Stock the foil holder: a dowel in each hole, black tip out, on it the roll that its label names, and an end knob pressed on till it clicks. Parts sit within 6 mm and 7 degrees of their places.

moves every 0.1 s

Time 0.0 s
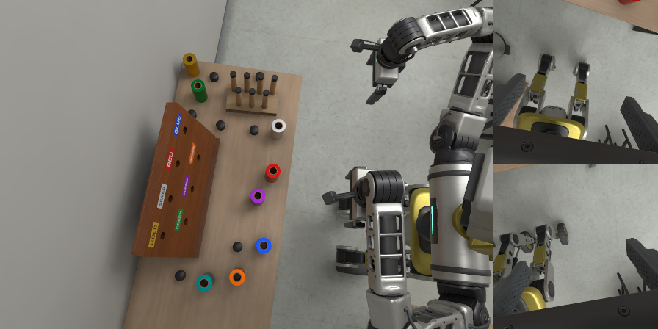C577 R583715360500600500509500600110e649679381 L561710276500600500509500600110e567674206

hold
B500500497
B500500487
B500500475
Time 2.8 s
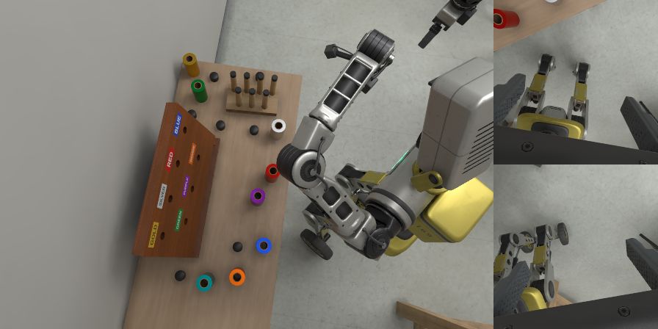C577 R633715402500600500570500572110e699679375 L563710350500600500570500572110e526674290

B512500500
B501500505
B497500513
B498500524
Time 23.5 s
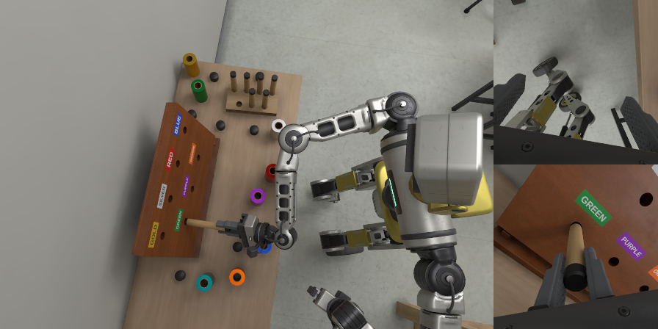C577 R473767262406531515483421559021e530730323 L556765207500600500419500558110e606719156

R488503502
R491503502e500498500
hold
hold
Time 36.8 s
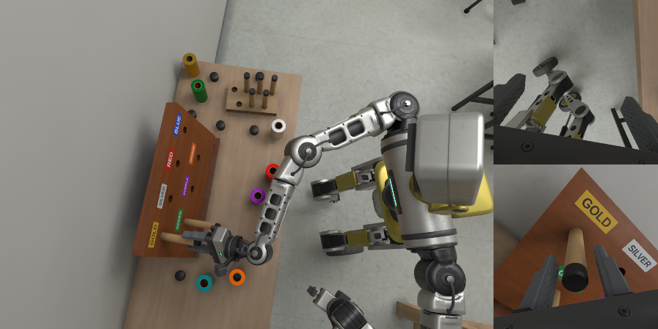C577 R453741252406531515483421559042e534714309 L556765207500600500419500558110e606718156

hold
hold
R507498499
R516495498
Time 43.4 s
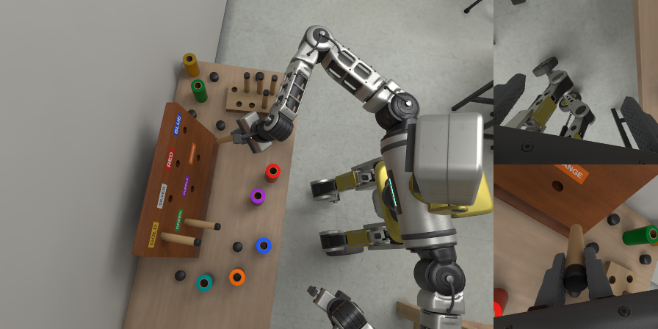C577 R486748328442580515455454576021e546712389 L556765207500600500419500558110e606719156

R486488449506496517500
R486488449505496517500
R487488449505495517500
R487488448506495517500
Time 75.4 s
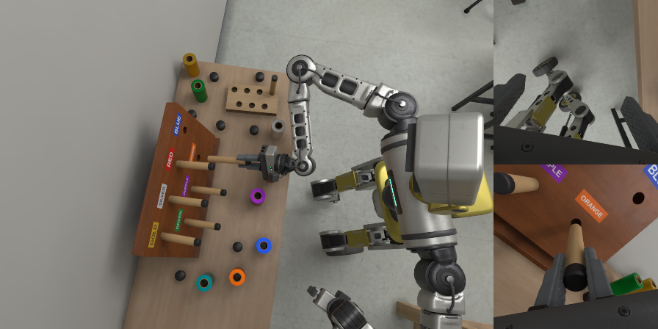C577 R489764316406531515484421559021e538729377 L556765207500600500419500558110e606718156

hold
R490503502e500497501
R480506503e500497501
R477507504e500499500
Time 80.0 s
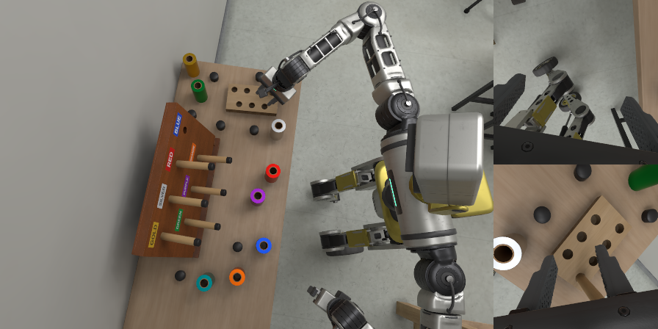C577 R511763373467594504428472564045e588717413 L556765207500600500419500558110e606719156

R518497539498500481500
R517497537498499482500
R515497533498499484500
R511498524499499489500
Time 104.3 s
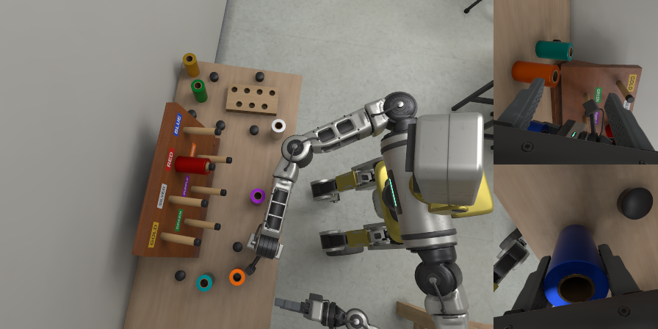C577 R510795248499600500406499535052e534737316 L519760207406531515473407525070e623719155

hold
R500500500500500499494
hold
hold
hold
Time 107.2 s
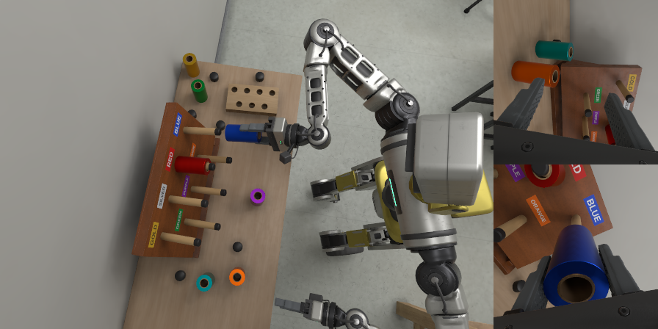C577 R494732328406531515474407525052e549709392 L519760207406531515473407525070e623719155

hold
hold
R494502501
R488504503
R484505503
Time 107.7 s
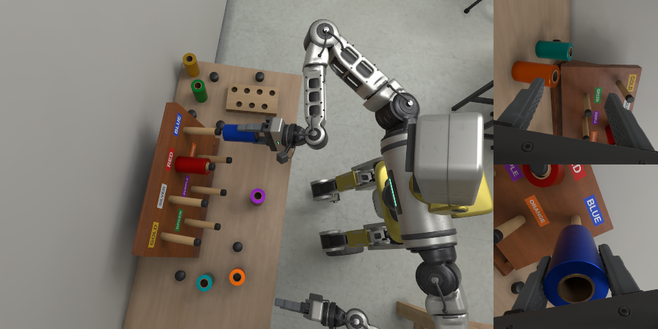C577 R492732329406531515473407525052e549710392 L519760207406531515473407525070e623719155

R484504503
R488504502
R492502501
hold
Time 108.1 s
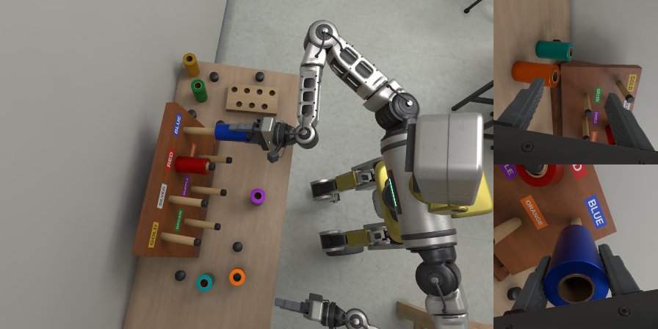C577 R485734330406531515473407525052e549711392 L519760207406531515473407525070e623719155

hold
hold
R500500500
R498500501
R490503502
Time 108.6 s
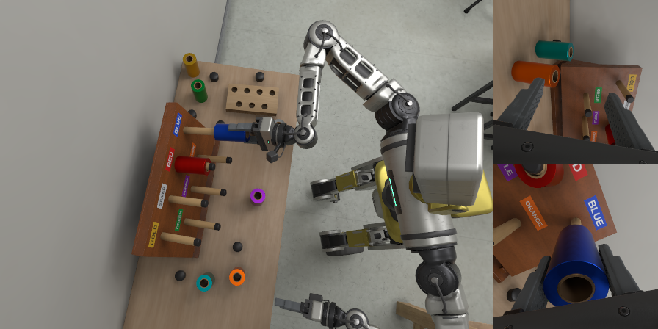C577 R485735330406531515473407525052e549711392 L519760207406531515473407525070e623719155

R480507503
R467511505
R457514507e494503494
R455515507e492503492
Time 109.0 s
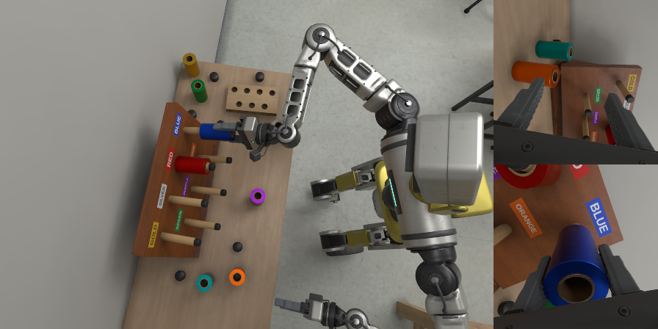C577 R471739332406531515473407525052e547713391 L519760207406531515473407525070e623719155

R460513506e491504491
R473509505
R485504503
R494501501
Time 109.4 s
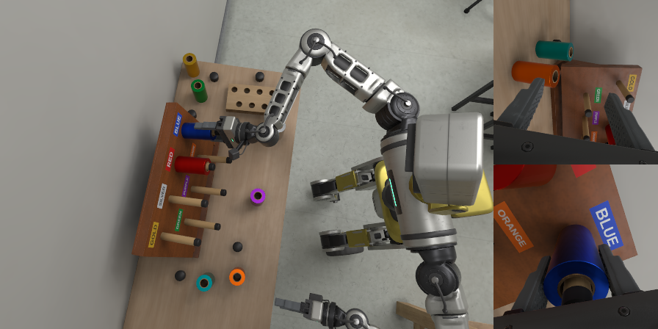C577 R459743334406531515474407525052e545714388 L519760207406531515473407525070e623719155

R496501500500500500518
hold
hold
hold
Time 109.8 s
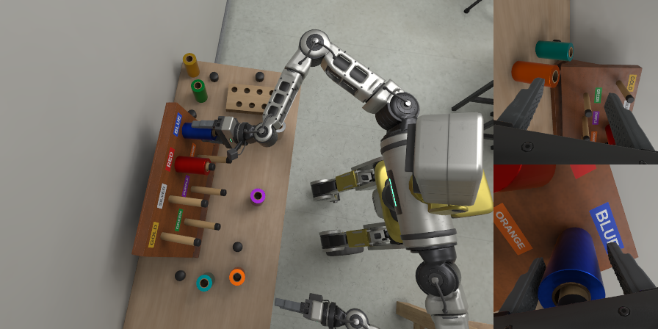C577 R458744334406531515474407525070e544714388 L519760207406531515473407525070e623719155

hold
hold
hold
R507497499 L499501505499500498508
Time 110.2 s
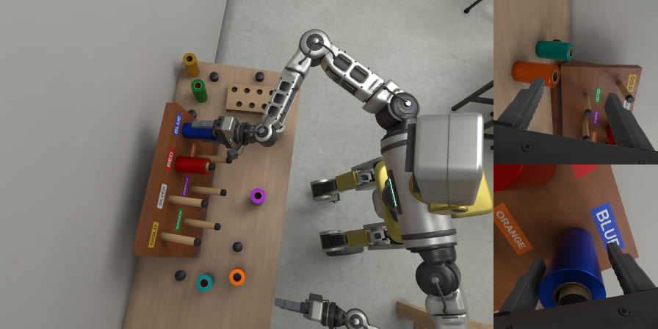C577 R458744334406531515473407525070e545714388 L519760207406532515473407525071e623719155

R516495498 L497502512498501495500
R528492497 L495505522497502491500
R537491496500500498508 L494508531496502487500
R539494499499500494500 L494509537496502485500e457527505
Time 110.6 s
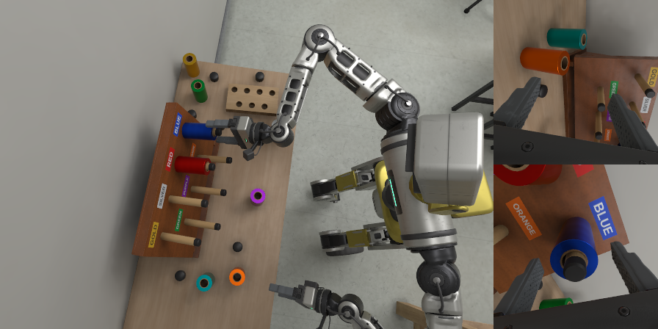C577 R472740332407533515471407525078e548714391 L516763218413546515460414531078e614724155

R537501503498500491500 L494510540495503483500e448526510
R532509508498500487500 L494511541495504482500
R528516512497500483500 L493510542495504483500
R527519514497500481500e517497513 L493510541495503483500
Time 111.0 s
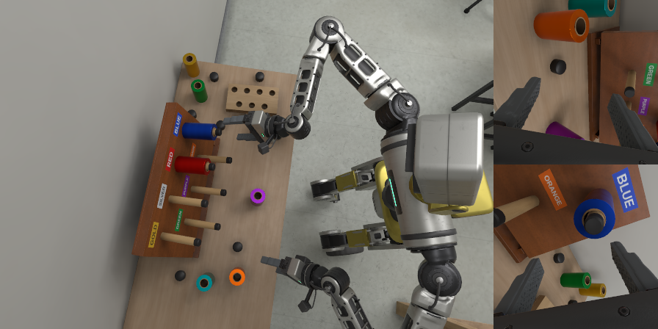C577 R484744336414549513456415528078e554712397 L514766234426565516443427538078e590734162

R526520514497500481500e517496512 L494509541494503482500
R526521512497500481500 L494508541494503483500
R525522511497500481500 L494509540495503483500
R525522511497500482500 L495508540495503483500
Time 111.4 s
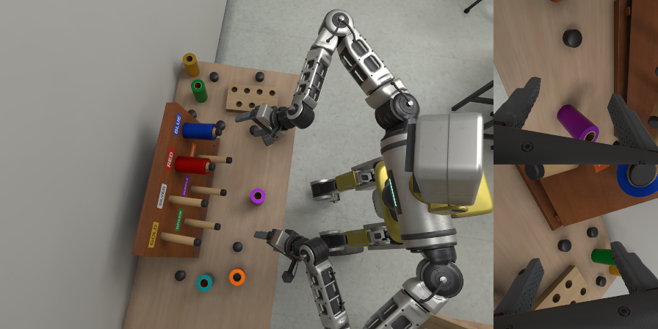C577 R497754342434574510431435531078e561712402 L511771253450586512427450547078e566737178

R525522511497500482500 L495508541495503483500e461495546
R525522511497500481500 L495507541495503483500e466493547
R525521511497500481500 L494507540495503484500e471494550
R525521510497500481500 L494507540495503484500e476495551
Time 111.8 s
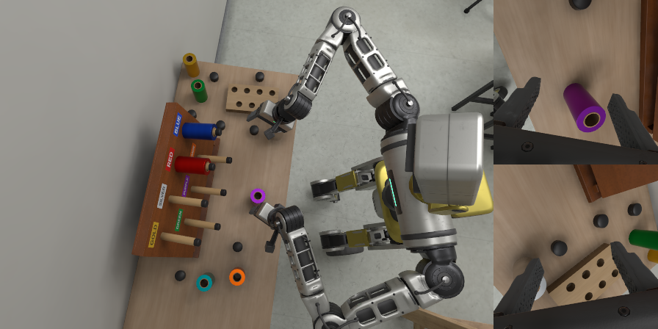C577 R508763347457590506416458534078e567713405 L508774271474596506420475554078e550734199

R525521510497501481500 L495506540495503484500
R525520510497500481500 L495506537496503484500
R525519510497500482500 L495505533496502486500
R523518509497500483500 L497504524497501490500
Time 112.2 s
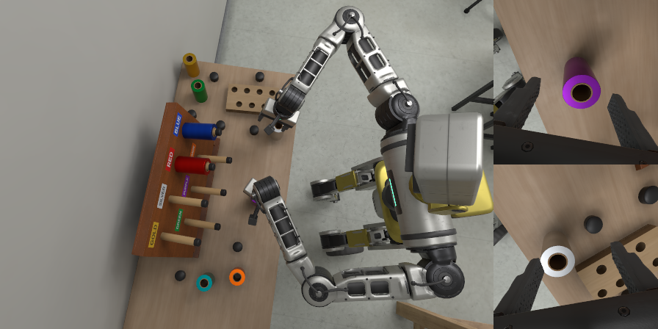C577 R519772351484599502408484535078e570715407 L506777287497600500419497558078e543732222

R521517508498500484500 L498502515498501494500
R516512505498500488500 L498501506
R510507503499500493500
R504503502500500496500
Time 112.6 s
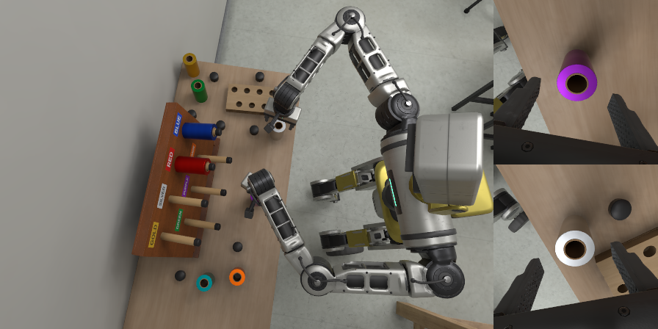C577 R525777353499600500406499535078e572716408 L506777289500600499419501559078e543731229

R501501501 L500500500
R500500500500500500500
hold
L500501500
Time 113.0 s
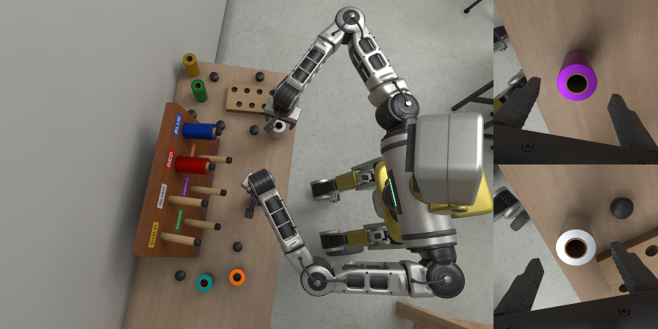C577 R525777353500600500406500535078e572716408 L506777289500600499419500558078e543731229

L499507500
L499514500
L500524500501500499500
L500532500
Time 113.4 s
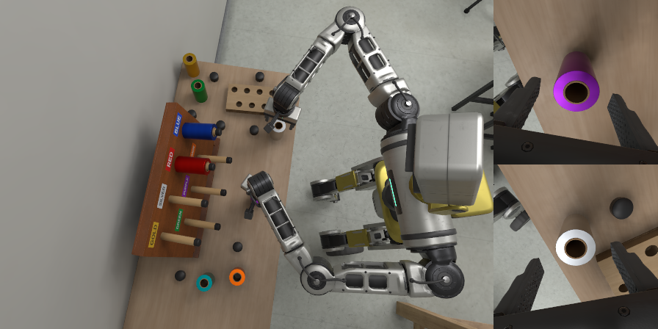C577 R525777353500600500406500535078e572716408 L506785289501600500419501558078e544735229

L499532499
L500527500
L500518500e502505500
L500509500
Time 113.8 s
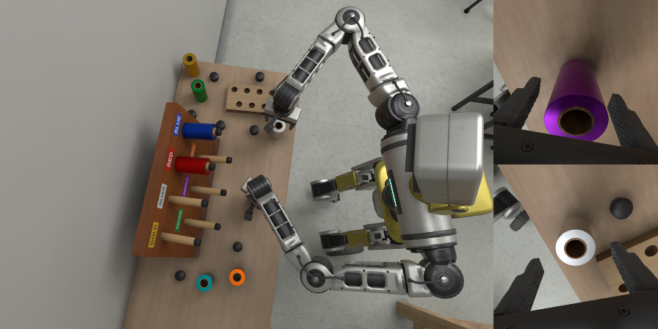C577 R525777353500600500406500535078e572716408 L506795289501600500419501558078e545740229

L500503500
hold
hold
L500500500500500500469
hold
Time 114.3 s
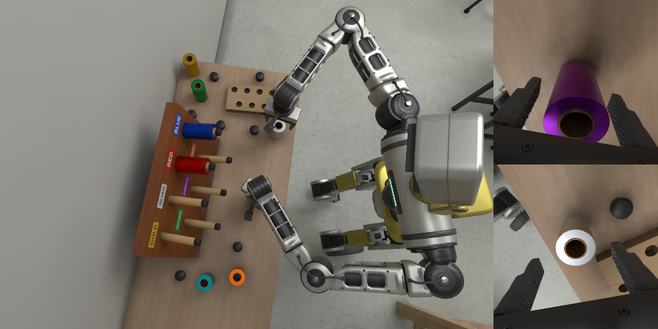C577 R525777353500600500406500535078e571716408 L506796289501600500419500558064e545740229

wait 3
L500500500500500500494
hold
hold
L500493500
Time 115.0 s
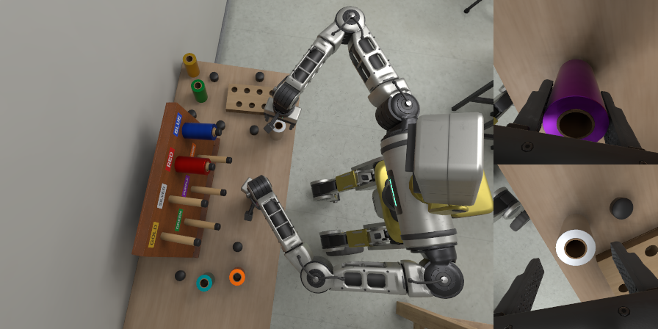C577 R525777353500600500406500535078e571716408 L506796289501600500419500558052e545740229

L500486500500500501500
L499478500500500503500
L498475500501500506500
L496477499502500511500
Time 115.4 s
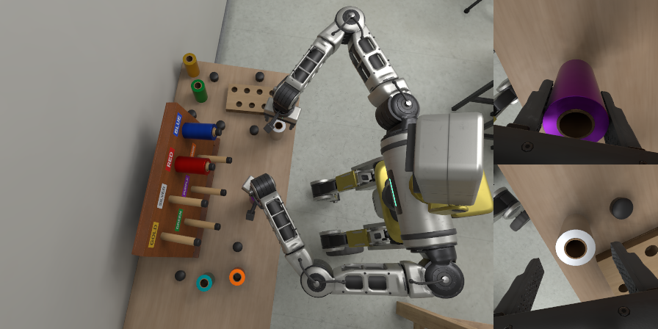C577 R525777353500600500406500535078e571716408 L505786289493600501419494558052e544737227

L495482499502500516500
L495485498503500518500
L495487499503500519500
L494487499503500519500e501495484
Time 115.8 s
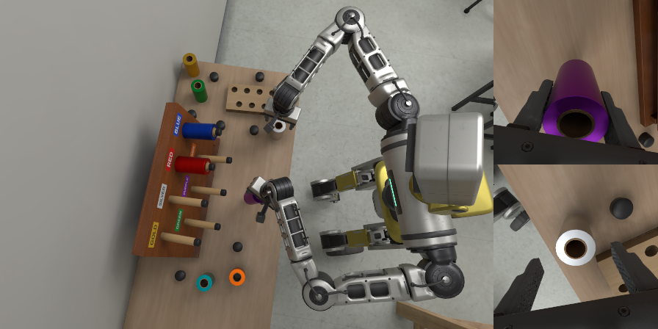C577 R525777353500600500406500535078e571716408 L503780289466594505424470558052e545736219

L494487499503500519500
L495486499503500518500
L495486498503501518500
L495486498503500519500
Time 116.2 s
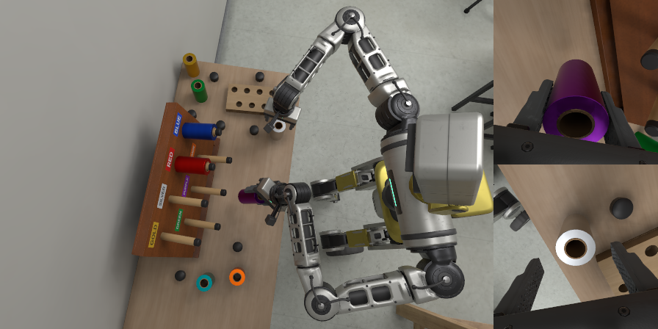C577 R525777353500600500406500535078e571716408 L500774288441580509436447556052e545734213

L496486499503500519500
L496486499503500519500
L496486498503500519500e503502490
L496485498503500519500e502500492
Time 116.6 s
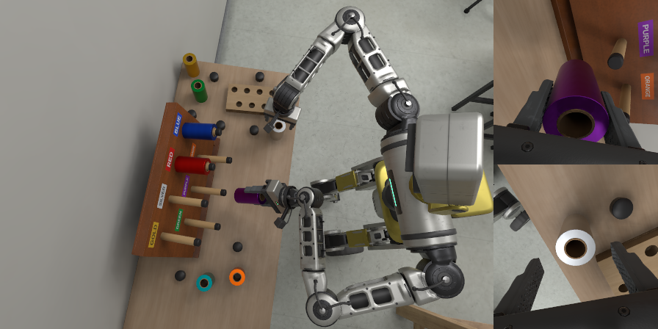C577 R525777353500600500406500535078e572716408 L498768287421560512454429553052e547736209

L496484498503500519500
L496485499503500519500e505512494
L497487498503500517500e507518496
L498489499502500513500e506516497
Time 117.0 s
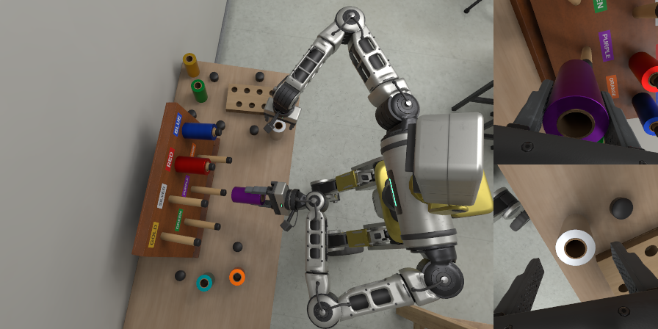C577 R525777353500600500406500535078e571716408 L497762287408537515475417550052e549740207

L499492500501500508500e504511498
L500496500501500504500
hold
hold
hold
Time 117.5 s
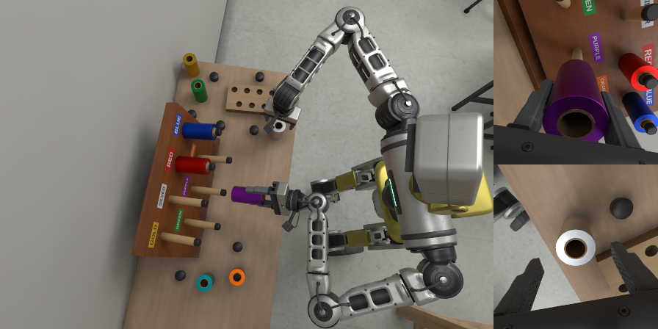C577 R525777353500600500406500535078e571716408 L497761287406532515479415549052e550743206

L493501500
L487503501
L484504503
L484504503
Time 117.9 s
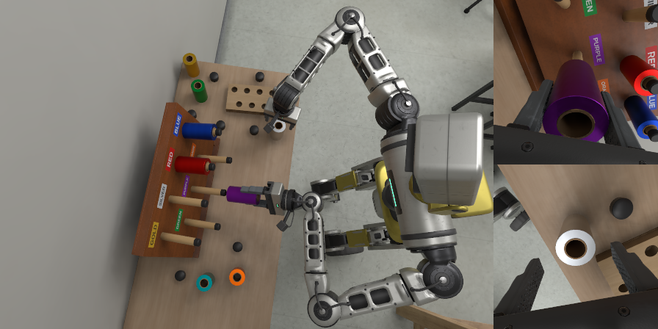C577 R525777353500600500406500535078e571716408 L492762287406532515479415549052e550743207

L488504502
L492503501
hold
hold
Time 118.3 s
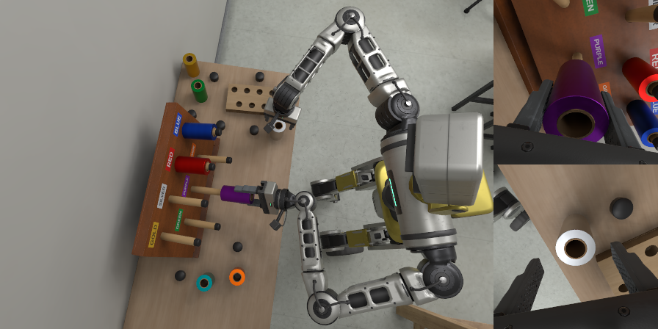C577 R525777353500600500406500535078e571716408 L488763288406532515479415549052e550744208

L500499500
Le499497500
hold
hold
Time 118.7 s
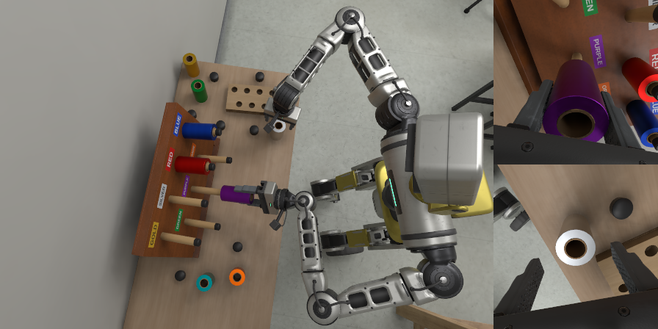C577 R525777353500600500406500535078e571716408 L488763288406532515479415549052e549743208

L491503502
R500501500 L479507504
R500507500 L465512505e496499512
R500514500 L457514507e495499518
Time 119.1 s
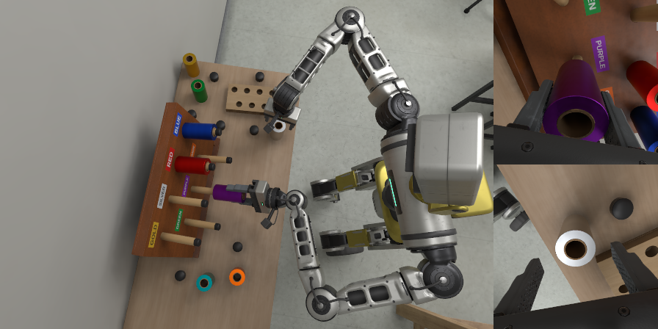C577 R525777353500600500406500535078e571717408 L482766289406532515479415549052e549743211

R500524500 L455514507e495499521
R500532500 L461513506e496500522
R500533500 L473509504e497500517
R500527500 L485505502
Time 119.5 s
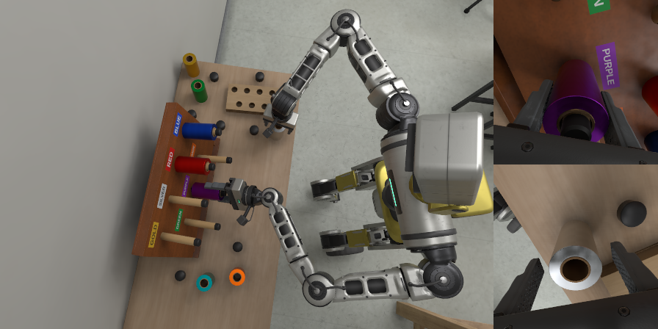C577 R525790353500600500406500535078e570719407 L463772292406531515480415549052e547743220

R501518500 L494502501
R501509500 L498501500
R499504500
R499501500
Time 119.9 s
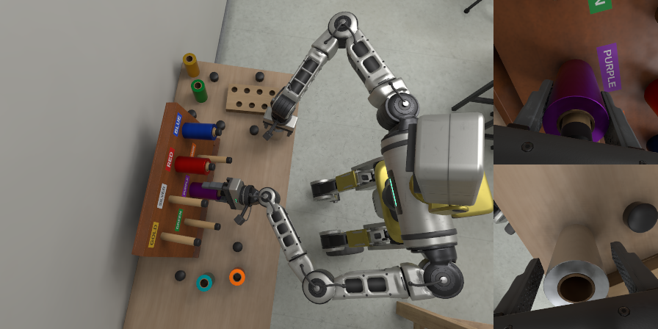C577 R525796353500600500406500535078e569720407 L462772292406531515480415549052e547743221

hold
R500500500500500500469 L499501500500500500518
hold
L499501500
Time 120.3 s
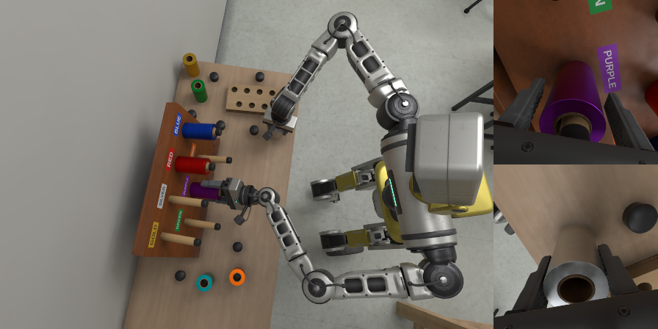C577 R525796353500600500406500535051e569720407 L461772292406531515480415549070e547743221

hold
hold
R500500500500500500495
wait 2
L507498499
R500498500 L515495497
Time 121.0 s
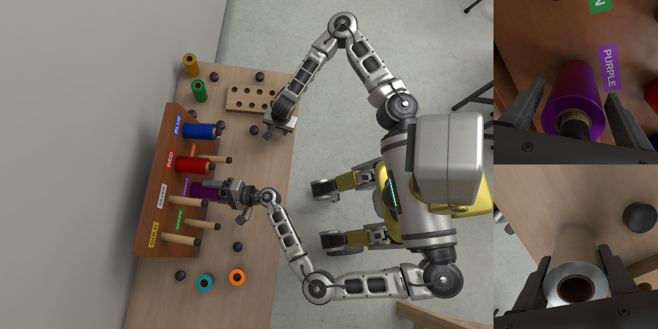C577 R525796353500600500406500535051e569720407 L463772292406531515480415549070e547743220

R500493500 L527491494500500499500e502498482
R499486499500500501500 L535489491499500498508e503496477
R496476493501500503500 L536490484499500495500e504494474
R493469485501500506500 L530493477498500491500e505490471
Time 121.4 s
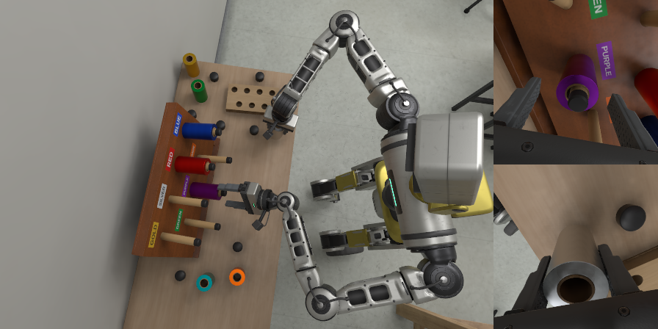C577 R524788351497600501407497535051e569719407 L478768286408537515475417550078e548742211

R487468475502500511500 L521498469498500486500e506486468
R482470466503500515500 L515501463497499483500e507483468
R478471460503500518500 L512503461497499482500e508481469
R477471458503500519500e466488477 L511503462497500481500
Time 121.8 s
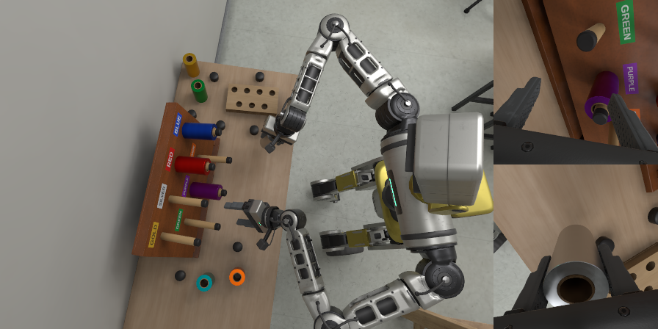C577 R516775336473596505410474535051e559716401 L484768271420559513455428553078e551735197

R478471458503500519500e464486470 L509504464497500481500
R478471457503500519500e464486466 L508504465497500481500
R478472457503500520500e466486463 L507506465497500481500
R478471458502500520500 L506505466497500481500
